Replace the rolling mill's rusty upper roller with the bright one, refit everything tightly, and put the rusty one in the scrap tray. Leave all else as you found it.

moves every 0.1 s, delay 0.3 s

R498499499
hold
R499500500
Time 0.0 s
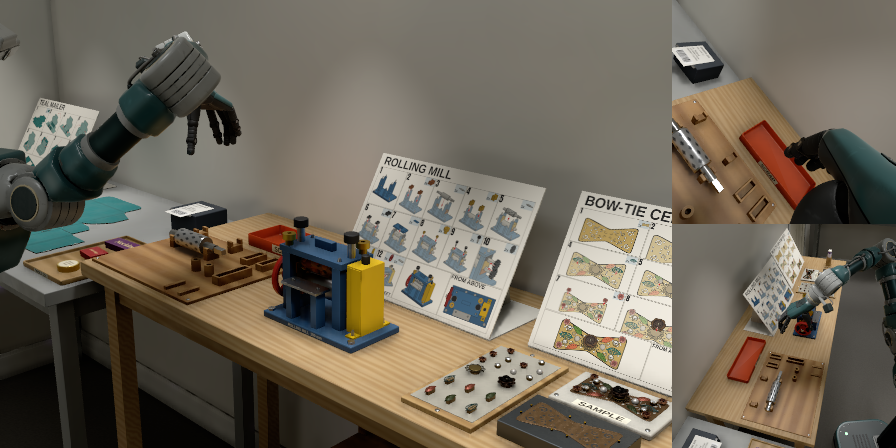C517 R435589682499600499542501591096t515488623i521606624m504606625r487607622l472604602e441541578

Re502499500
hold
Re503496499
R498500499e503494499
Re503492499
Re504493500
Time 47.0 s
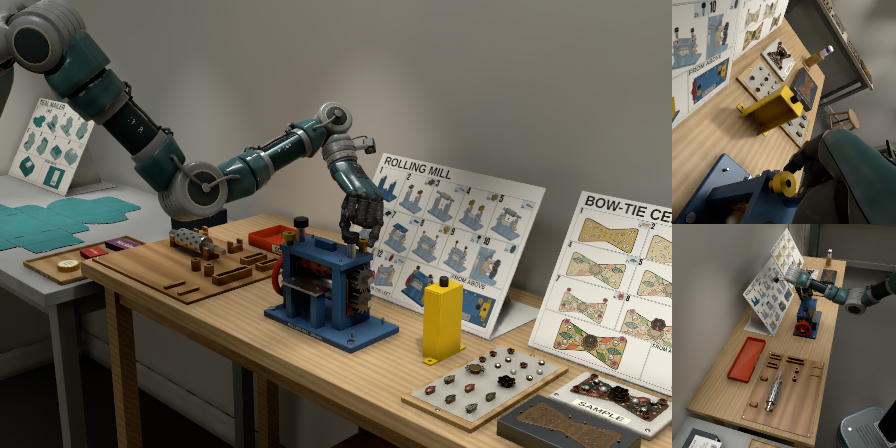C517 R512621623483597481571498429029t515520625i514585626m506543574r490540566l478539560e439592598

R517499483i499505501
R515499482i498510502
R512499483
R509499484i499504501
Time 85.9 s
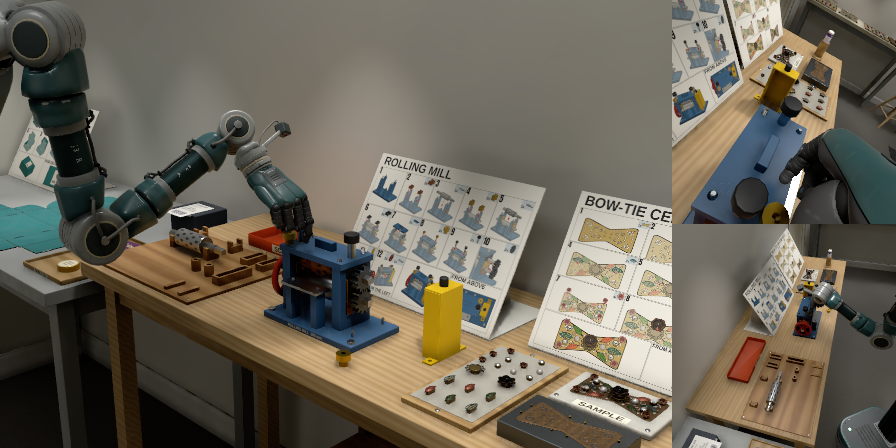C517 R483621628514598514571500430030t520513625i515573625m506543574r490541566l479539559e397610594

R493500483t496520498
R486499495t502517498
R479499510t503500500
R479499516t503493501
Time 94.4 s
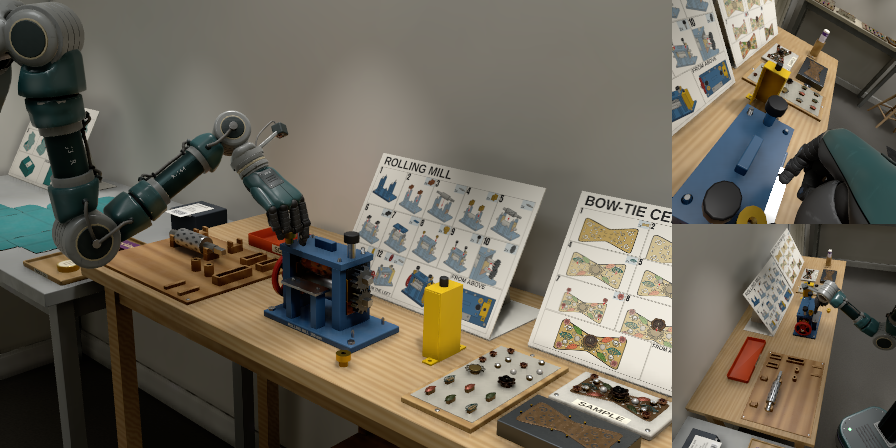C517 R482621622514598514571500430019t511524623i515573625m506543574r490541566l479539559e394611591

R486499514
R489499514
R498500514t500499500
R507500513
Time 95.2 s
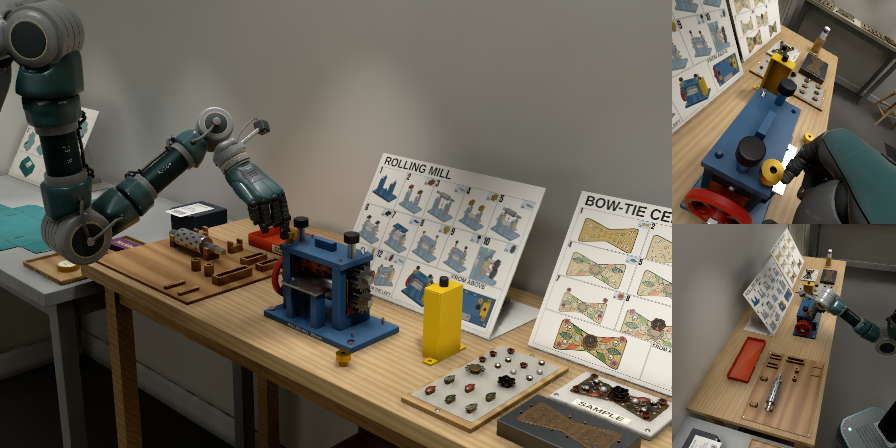C517 R473621633514598514571500429023t515521625i514574625m506543574r490541566l479539559e390610596

R504500508i502493500
R502499509i503490500
R504499507i503488499
R509499503i502486499
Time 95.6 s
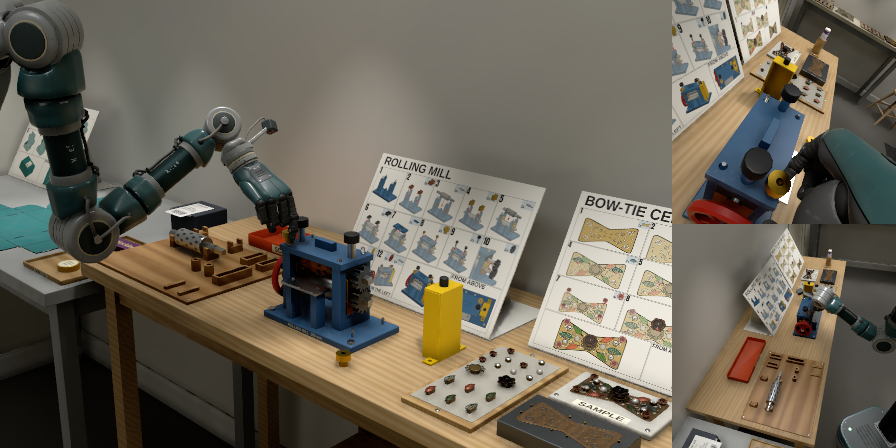C517 R476621634514598514571500429026t515521625i513580626m506543574r490541566l479539559e392610598

R515500492i501487498
R518500482i500491498
R512499479i499501500e510501488
R503499483i499505501e504501489
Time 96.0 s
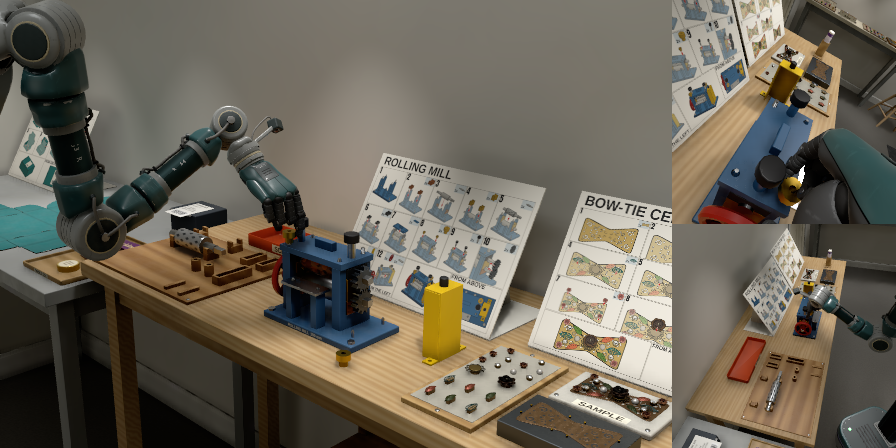C517 R480621636515598514571499430023t515521625i516575626m506543574r490541566l479539559e395609600

R496498489i499506501e499501492
R493499492
R493499491t494506499
R495499489t493507499
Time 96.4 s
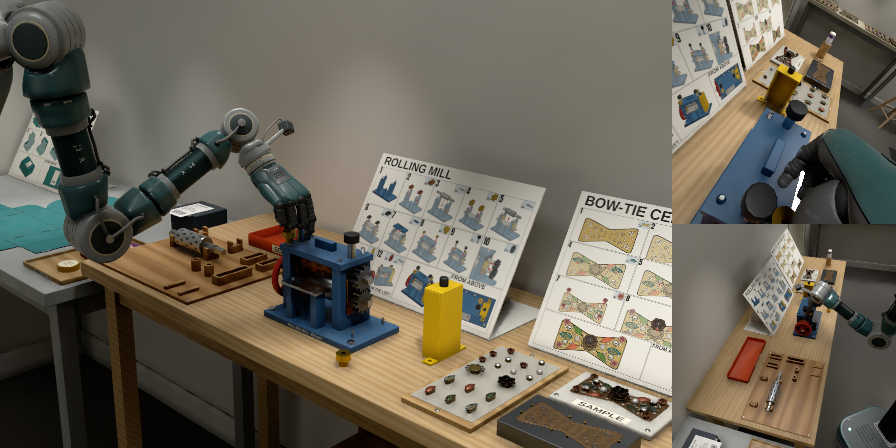C517 R485621630514598514571500430025t518517625i516570625m506543574r490541566l479539559e398610596

R499499489t493510498
R501499488t494513498
R498500486t496516498
R493500485t501518498
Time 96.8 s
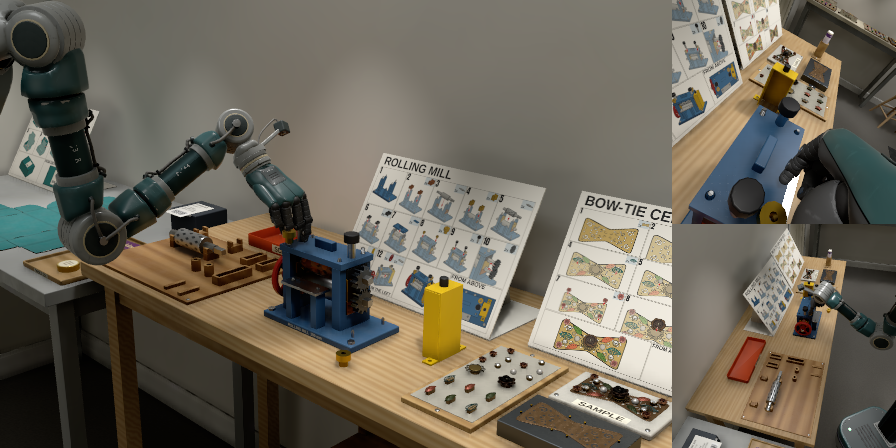C517 R483621628514598515571500430031t518512625i515573625m506543574r490541566l479539559e396610594

R486499496t504513498
R481499510t504499501
R486499518t503493502
R497499518
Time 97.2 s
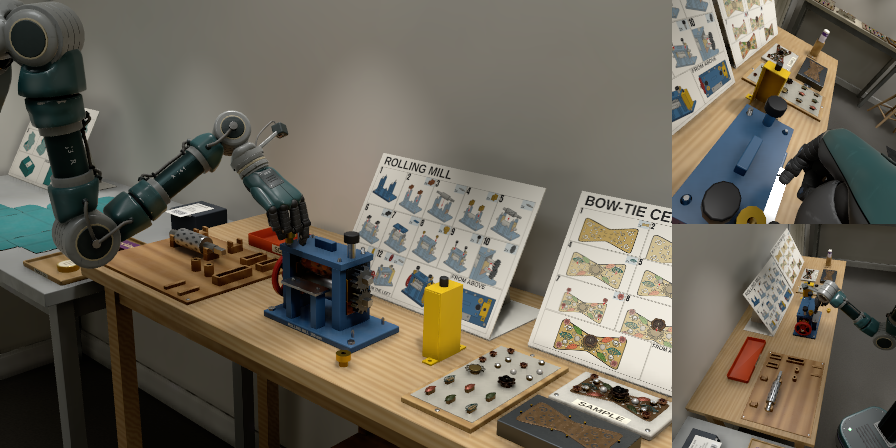C517 R482621622514598514571500430018t511525623i515573625m506543574r490541566l479539559e394610591

R506500514
R509500511
R506499506t500499500
hold
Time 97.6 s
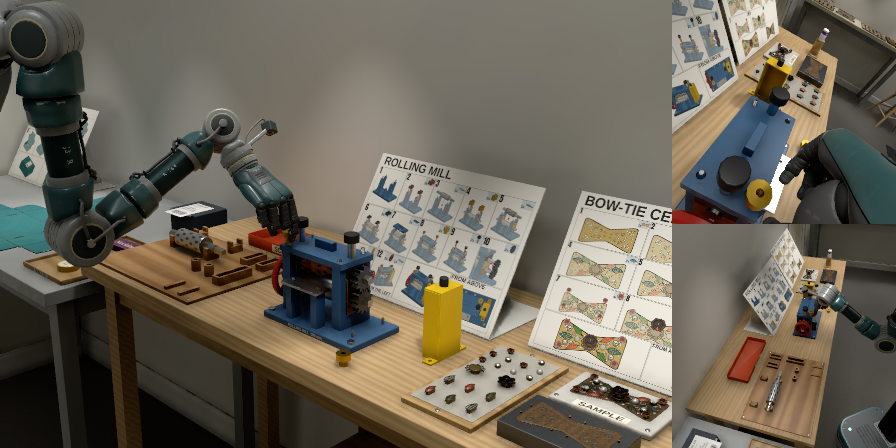C517 R477620628515598514571500430021t515522624i515573625m506543574r490541566l479539559e391610594

hold
hold
hold
hold
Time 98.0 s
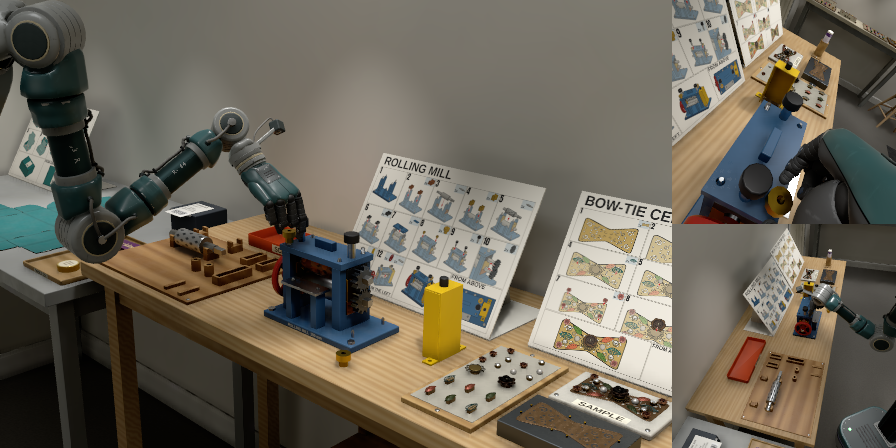C517 R480620631514598514571500430022t515521625i515573625m506543574r490541566l479539559e394610597

R508500499e511499500
R516500498e517498501
R514499494e512498498
R504499490
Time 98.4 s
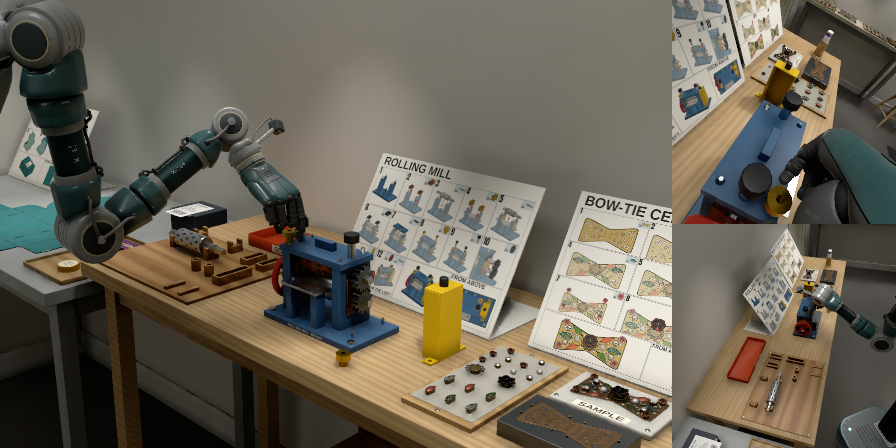C517 R480621631514598514571500430022t515521625i515573625m506543574r490541566l479539559e394610597

R496498489
R493499491t499505499
R493499491t496507499
R495499490t494508499
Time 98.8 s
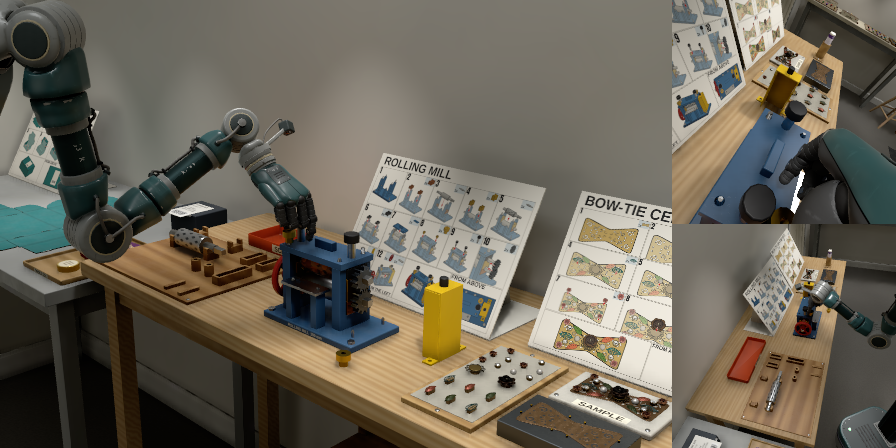C517 R485621630514598514571500430028t517515625i515573625m506543574r490541566l479539559e398609596

R498499488t493510499
R500499487t493513498
R498500484t493517498
R493500483t496520497
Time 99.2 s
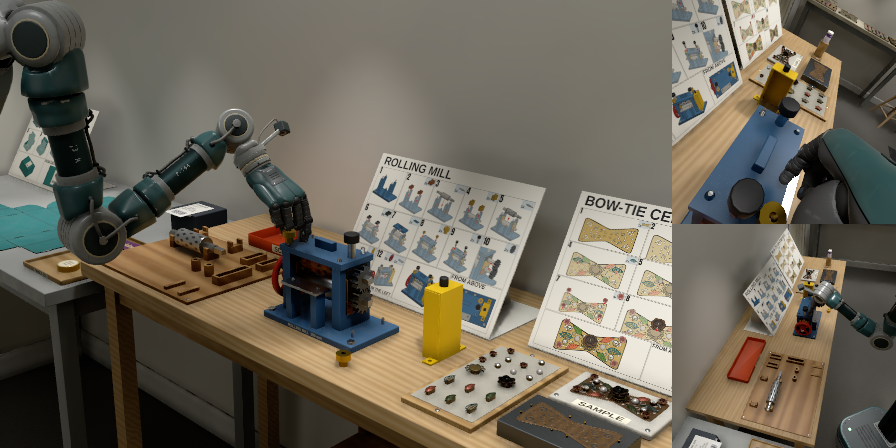C517 R483621628514598515571500430031t519512625i515573625m506543574r490541566l479539559e396610595

R486499495t502517498
R481499510t503501500
R486499518t503493502
R497499518t503492502e506499510
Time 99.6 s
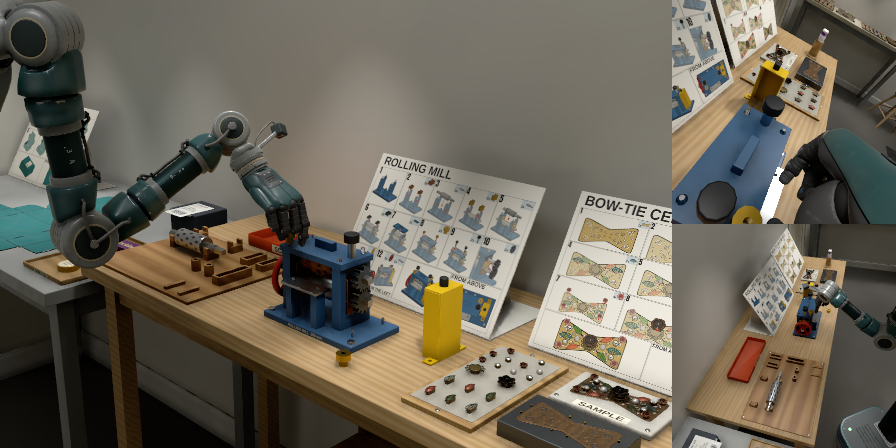C517 R481621622514598514571500430016t511527623i515573625m506543574r490541566l479539559e394610591

R506500515
R509500511
R506499505t500499500
hold
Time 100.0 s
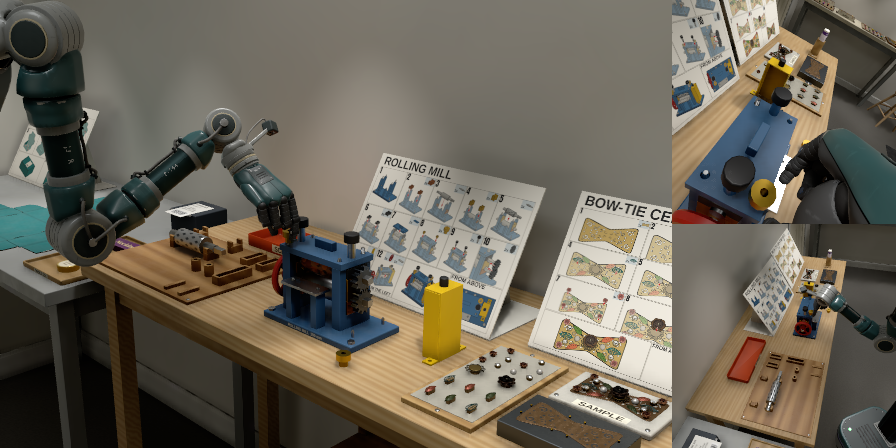C517 R477620629515598514571499430021t515522624i515573625m506543574r490541566l479539559e391610594

R498499499
hold
hold
hold
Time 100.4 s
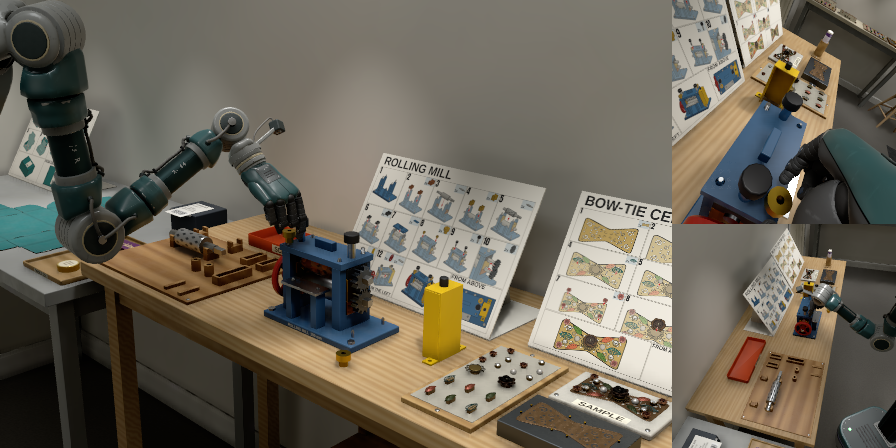C517 R480620631514598514571500430022t515521625i515573625m506543574r490541566l479539559e394610597

R499499499500507500500
R498499499500515500500
R498499500500518500500
R499500500500518500500
R499500500500518500500
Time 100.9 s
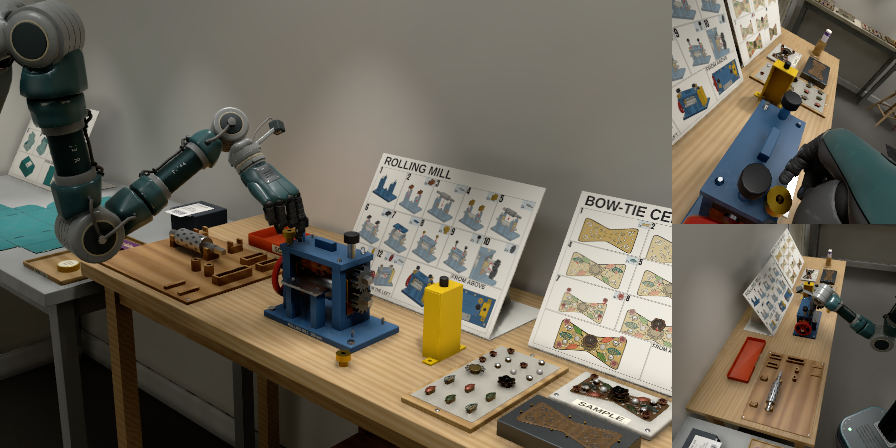C517 R480620631515598514569500427022t515521625i515573625m506543574r490541566l479539559e394610598

R498499499500518500500
R498499499500518500500e508495517
R498499500500518500500
R499499500499518500500e504492524
